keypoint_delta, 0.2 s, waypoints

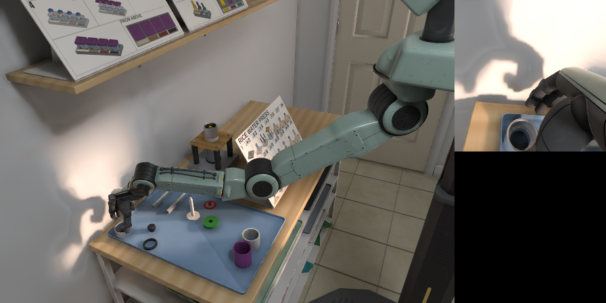R -414 810 877, -21 97 -16, -60 0 80, 77, tips 20 8 149, 31 104 150, 8 105 150, -13 49 80. Base. Camera 877, -3 53 85, 100 6 0

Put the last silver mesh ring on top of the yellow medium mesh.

R498526502494500508506500492t500505500i500496500m500495500r500500500 B500500500
